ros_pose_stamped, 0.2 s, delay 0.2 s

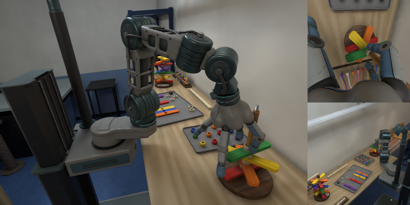R 476 -287 151, 26 -2 -97, 62 -76 18, 151, tips 0 -126 136, 44 0 159, 0 44 159, -126 0 136. Base. Camera 178 -643 498, 14 90 -42, 98 -19 -8
pose: {position: {x: 0.4756, y: -0.2868, z: 0.1511}, orientation: {x: 0.932, y: 0.339, z: 0.119, w: 0.055}}
gripper: {position: 0.1512}
thumb: {thumb_x: 0.0000, thumb_y: -0.1264, thumb_z: 0.1356}
index: {index_x: 0.0439, index_y: 0.0000, index_z: 0.1593}
middle: {middle_x: 0.0000, middle_y: 0.0438, middle_z: 0.1594}
ring: {ring_x: -0.1258, ring_y: 0.0000, ring_z: 0.1359}
base: {forward: 0.0000, left: 0.0000, turn_left: 0.000}

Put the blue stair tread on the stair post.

pose: {position: {x: 0.4145, y: -0.2541, z: 0.1765}, orientation: {x: 0.937, y: 0.350, z: 0.008, w: 0.008}}
gripper: {position: 0.1489}
thumb: {thumb_x: 0.0000, thumb_y: -0.1257, thumb_z: 0.1351}
index: {index_x: 0.0412, index_y: 0.0000, index_z: 0.1578}
middle: {middle_x: 0.0000, middle_y: 0.0413, middle_z: 0.1579}
ring: {ring_x: -0.1259, ring_y: 0.0000, ring_z: 0.1358}
base: {forward: 0.0000, left: 0.0000, turn_left: 0.001}
